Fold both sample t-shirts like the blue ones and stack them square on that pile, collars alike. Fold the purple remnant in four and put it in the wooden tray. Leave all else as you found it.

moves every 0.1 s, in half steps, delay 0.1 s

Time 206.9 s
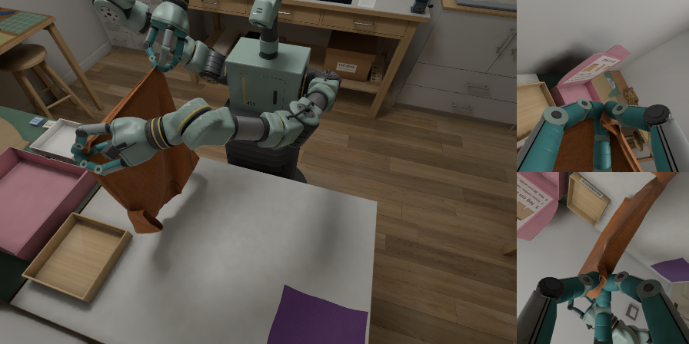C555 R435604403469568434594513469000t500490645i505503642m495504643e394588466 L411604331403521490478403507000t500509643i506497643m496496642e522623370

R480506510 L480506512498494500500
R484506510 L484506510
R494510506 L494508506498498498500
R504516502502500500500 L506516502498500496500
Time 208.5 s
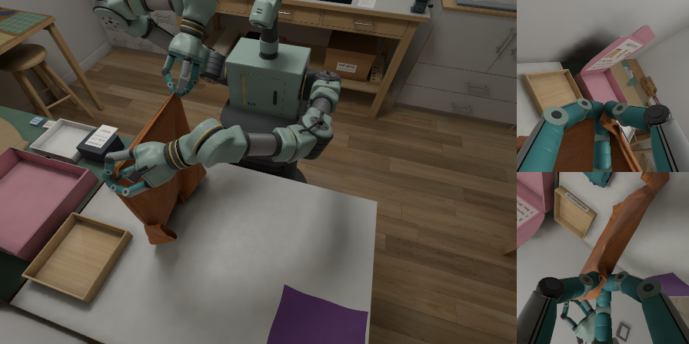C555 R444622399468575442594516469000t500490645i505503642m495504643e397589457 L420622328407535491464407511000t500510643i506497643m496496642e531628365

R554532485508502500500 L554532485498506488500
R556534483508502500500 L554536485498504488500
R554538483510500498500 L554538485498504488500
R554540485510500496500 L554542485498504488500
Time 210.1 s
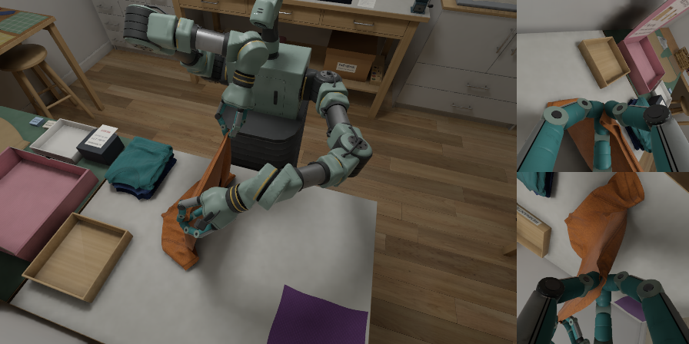C555 R477651389470587460593518469000t500490645i504503642m495504643e425589425 L453651317417556496445419518000t500510643i506497643m496496642e557639358

hold
hold
hold
hold
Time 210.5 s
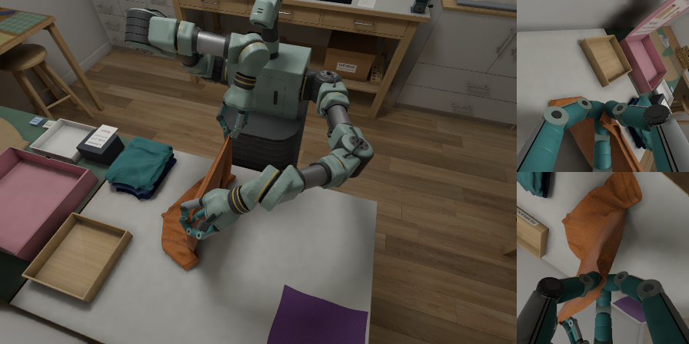C555 R477652388471587460594517469000t500490645i504503642m495504643e426590423 L453652317417556497444419518000t500510643i506497643m496496642e558639358

hold
R498498504 L498496502
R496498504 L496494502
hold
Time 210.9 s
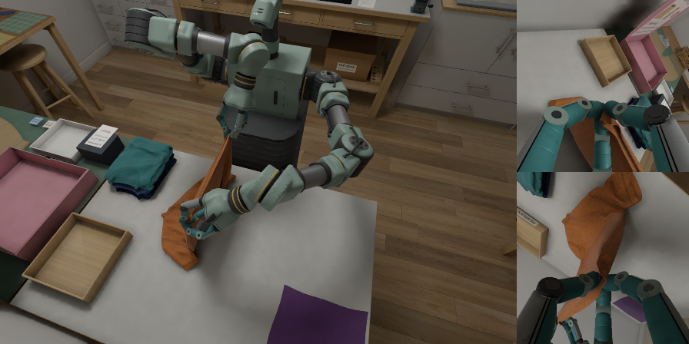C555 R477652389471587460594517469000t500490645i504503642m495504643e426590423 L453652317417556497444419518000t500510643i506497643m496496642e557639358

hold
hold
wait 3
R510502500 L510502500
R522508496502500500500 L522508496498500496500
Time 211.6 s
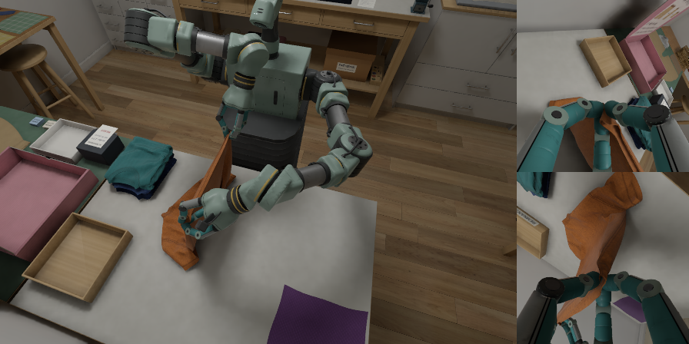C555 R477652389471587460594517469000t500490645i504503642m495504643e425590423 L453651316417556497444419518000t500510643i506497643m496496642e557639358

R534514491502502498500 L534514491
R540516489504502498500 L538516489498502494500
R542520489504500496500 L542520489500502494500
R544522489504500496500 L542522489500502492500
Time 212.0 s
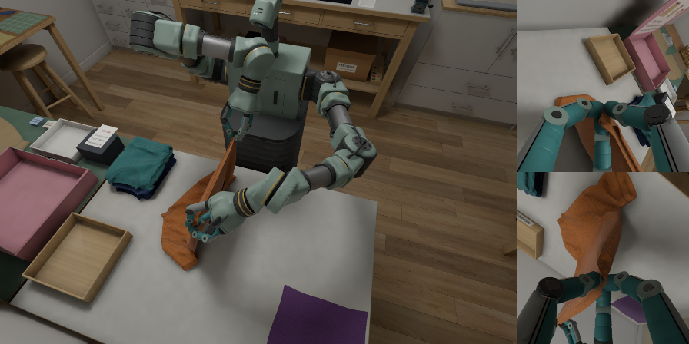C555 R481654387471588462593517469000t500490645i504503642m495504643e430591420 L458654315418558496443420519000t500510643i506497643m496496642e560640357

R544526489504500496500 L544526489500502492500
R546526487504502496500e537530461 L548528487498502492500
R550530485504500496500 L550530487498502492500
R552534485504500496500 L550532487498502492500
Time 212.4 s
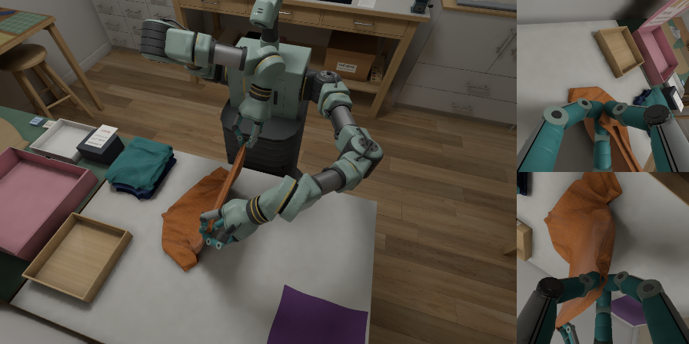C555 R489659385473589464594516469000t500490645i504503642m495504643e437594415 L466659312421561497439423520000t500510643i506497643m496497642e565641357

R552536485506500496500 L550536487498502490500
R550538487506502496500 L550538487498500490500
R550540487506502494500 L552540487498500488500
R550544487506502494500 L550542487498500488500
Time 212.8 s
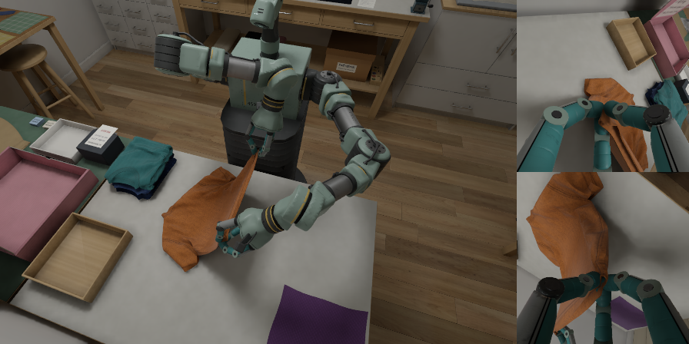C555 R499665381475591468594515469000t500490645i504503642m495504643e445599409 L475665309425566497436427522000t500510643i506497643m496497642e570643358

R550548485506500492500 L550546485496502486500
R550550485506500492500e533560461 L550550487496502486500
R550554485506500492500 L550552487496500486500
R548556487506500492500 L548554487498500486500
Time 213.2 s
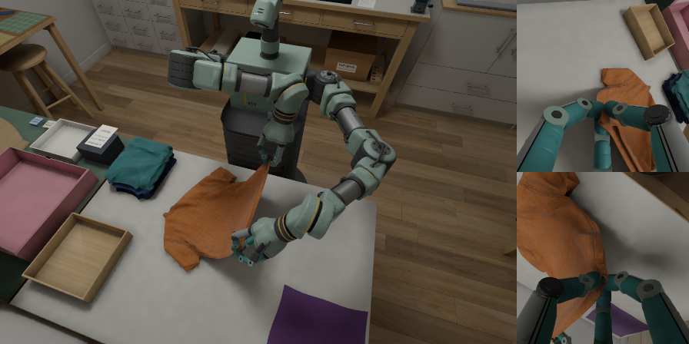C555 R508674378478593472594512469000t500490645i504503642m495504643e452607403 L485674306430571496430432523000t500510643i506498643m496497642e575645358

R546556487504500492500 L546556487496500484500
R544556489504500492500 L544554487496500484500
R542556489506502492500 L540554491496502484500
R540554489506502492500 L538554491498502486500
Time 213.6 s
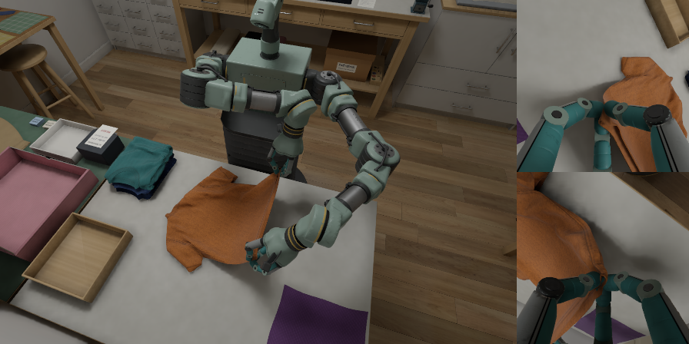C555 R517685376483595475595509469000t500490645i504503642m495504643e458617398 L493685303436577495425439525000t500510643i506498643m496497641e578647359

R538552489506502492500 L538552491498500486500
R536550489506500492500 L536550489496500486500
R532548491506500492500e518564482 L532546491496500486500t500478485
R530546493504500492500 L528546493496500488500
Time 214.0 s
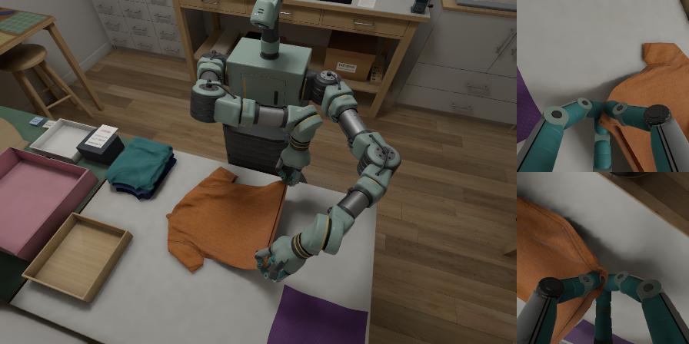C555 R524695373487597479595506468000t500490645i504503642m495504643e463626395 L501695301443582494420446526000t500510643i506498643m496497641e580650359

R528544493504500492500 L526542493496500488500
R526542493504500492500 L526540493496500488500
R522538494504500494500 L524536496498502488500
R520534496504500494500 L520534496498500490500
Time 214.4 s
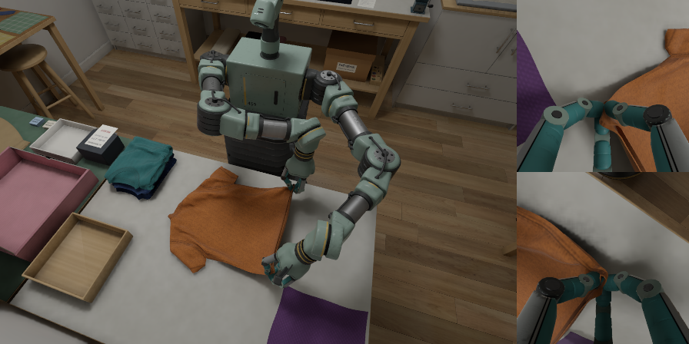C555 R530703372491598482595503469000t500490645i504503642m495504643e466636392 L506703299449586492416453528000t500510643i506498643m496497641e581652359

R518530496504500494500 L516530498498500490500
R514528498 L514526498498500492500
R508516500 L508516500
R502506502500500498500
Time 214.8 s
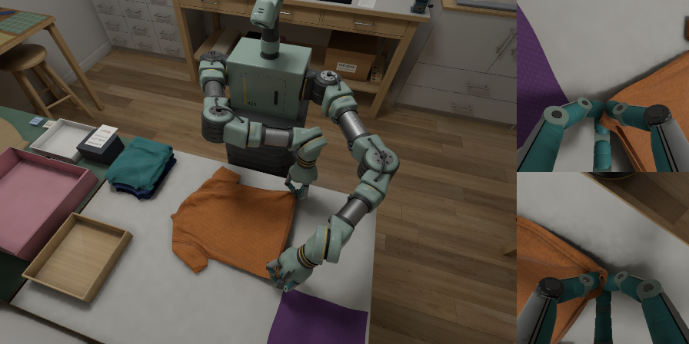C555 R533710370494599485595501469000t500490645i504503642m495504643e468642392 L510709298454589491414458528000t500510643i506498643m496497641e581654359

hold
hold
hold
hold
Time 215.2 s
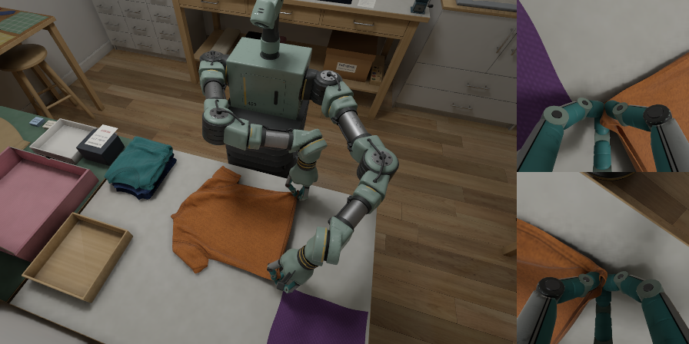C555 R534711370495599485595500469000t500490645i504503642m495504643e468643391 L510711298455589491413459529000t500510643i506498643m496497641e581654359

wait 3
R500502502 L498502504500500496500
R500508502502500500500 L500508502498500494500
R502516502504500498500 L500514502498500492500
R502518502504500498500 L502516502498500492500
R502518502504500498500 L500516504500500492500
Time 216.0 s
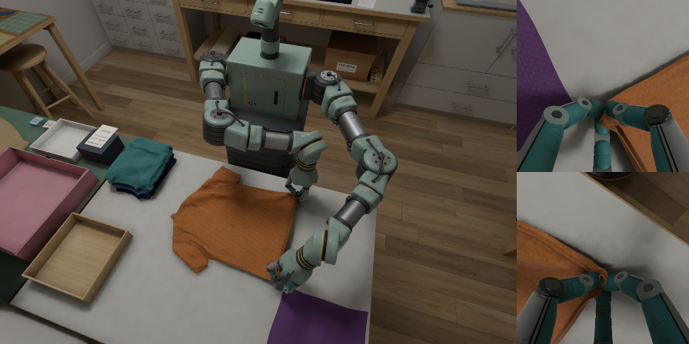C555 R534712370495599486595500469000t500490645i504503642m495504643e468644391 L510712298457590491412462529000t500510643i506498643m496497641e580654359

R502512500t500524484i475485478m526484477 L502514502500500492500
R502508502502500498500t500522486i477486481m524486480
R502502502500500498500t500521486i478487482m522486481 Lt500480487i474513478m522514480
R500498502498500496500t500516491i484490489m517490488 L502498502t500483490i478511483m518512485
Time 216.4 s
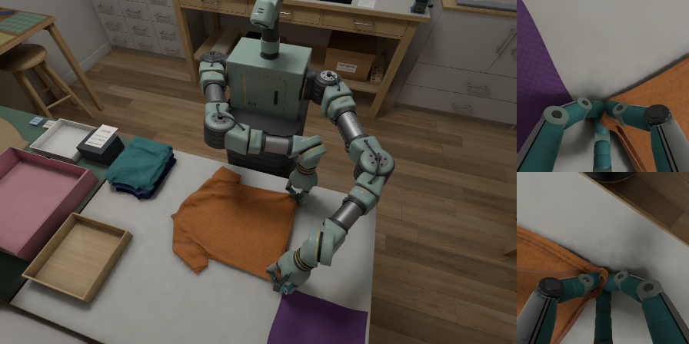C555 R535716370496599488595500469000t500489645i505503642m495504643e469647391 L511715298461592491411466529000t500510643i506498643m496497641e578654358

R500496502498500496500t500504497i498498498m503498498 Lt500485491i480510485m517511487
R500496502498500496500t500495501i508504503m492504503 Lt500489495i486507491m511507493
R500496502500500496500t500493501i511506504m490505504 L500496502t500501500i499499500m498500501
R500496502498500496500t500491501i514507504m487507503 L502496502t500508502i509493503m488494504
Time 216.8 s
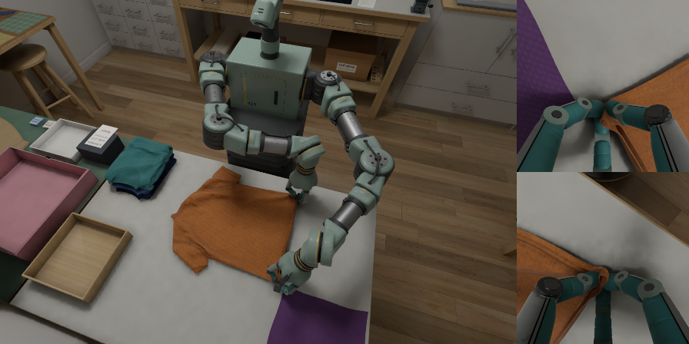C555 R535716370498599488595498469003t500488645i506504643m493504644e468648391 L511716298462592491411466529000t500511644i507498643m496497642e578655358

R500498502498500496500t500494501i508504502m493504502 Lt500508502i510492503m487494504
R500498502498500496500t500495500i505503500m495503500 L502496504t500510502i512492503m486492504
Rt500496500i503502500m497502500 L502496504t500505501i507496501m493496502
R500498502500500496500t500495500i504502500m496502500 Lt500506501i506497501m493496501
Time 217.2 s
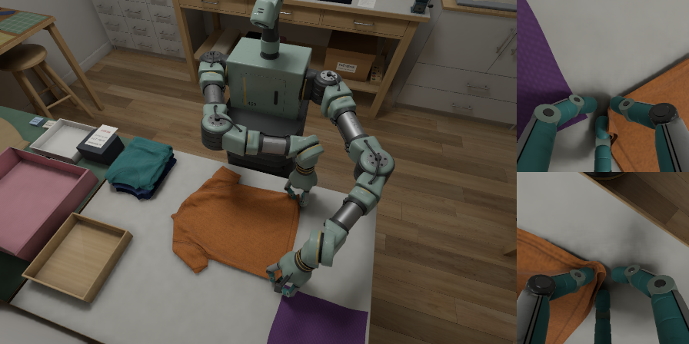C555 R535716370501599487595495469025t500479646i518510647m482510647e466649391 L512715297462592491411466529021t500520646i516491646m484491646e578654358

R502494502t500496500i503502500m496502500 L502496502t500503500
R500480502 L504480502t500503500i503498500m493496501
R500462502t500497500i502502500m498501500 L506462502t500502500i503499500m493495501
R498448504 L508448504t500502500i502499500
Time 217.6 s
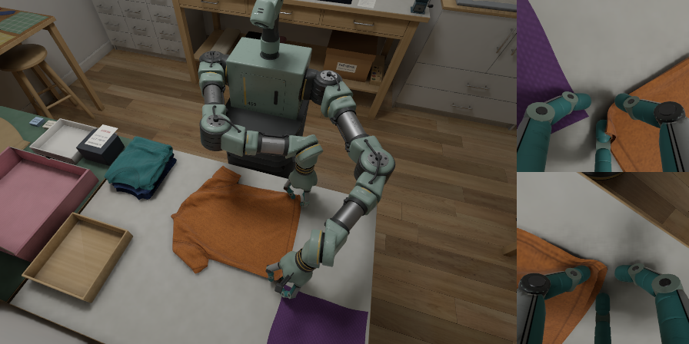C555 R536715370502599487595494469034t500474646i522512646m478513647e466648391 L512715297462592491411466529033t500525647i521488647m479488646e578654358

R496444504498498500500t500499500 L508444508m499500500
R494450506500490500500 L508450512502492498500m501501500
R490458506500480502500i501500500e490492500 L504458516504482496500t500501500
R482466510502470504500 L504466524506472492500
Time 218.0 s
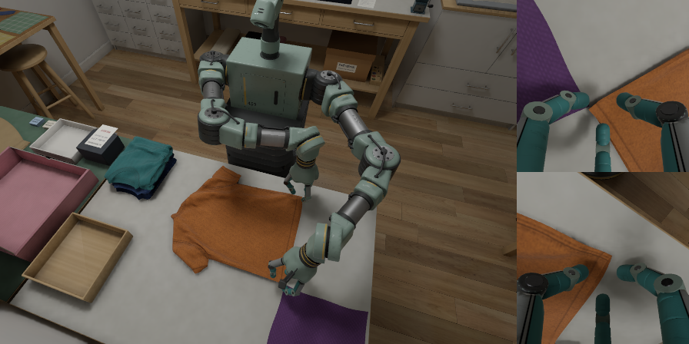C555 R536706370503599486595493471038t500473646i523514647m477513647e465642391 L514706298462592490410466528039t500527647i523487647m475486647e580649359

R472470515502464506500 L505468532508466492500
R462470521502460506500 L509468542508462490500
R452470525502460506500 L511468550510460490500
R443472533504458506500 L513472560510458490500
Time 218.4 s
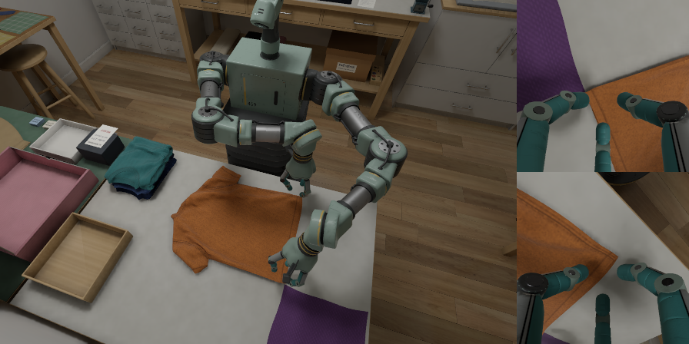C555 R531701372502599488599497490038t500473646i524514647m477513647e461641391 L515701302468594488405469509039t500527647i523487647m476486647e583644360

R433474535504456508500m499501500 L513472564510458490500i501499500
R425478540504456508500 L515478570510456490500
R421480542504454508500 L516480576510456488500
R417484544504454508500e422504510 L518482578512456488500
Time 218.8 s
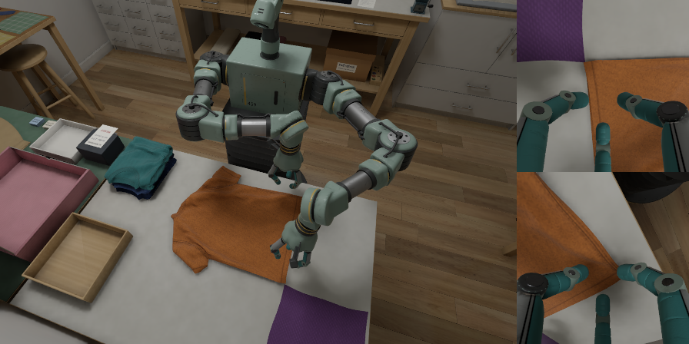C555 R520696377501600491599501517039t500473646i524514647m476514647e450638392 L518696313478597486405476482039t500527647i524486647m476486647e588639362

R417486544504454508500e424508512 L518484580512456488500
R419490542504454508500e430518511 L518490578512456490500
R423494540504454506500e432520513 L518494576510456492500
R427498539504454504500 L518498576510456494500
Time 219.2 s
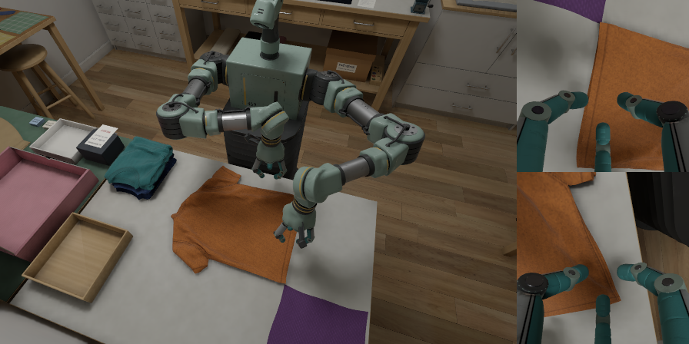C555 R506694385499600493590504544039t500473646i524514647m476514647e436639393 L521694326488599488412484456039t500527647i524486647m476486647e592635365

R427500537504456502500 L516498576510456496500
R427502537504456502500 L516500576510456496500
R429504535504458502500 L514502576510456496500
R429506535504458502500 L513506574508458496500
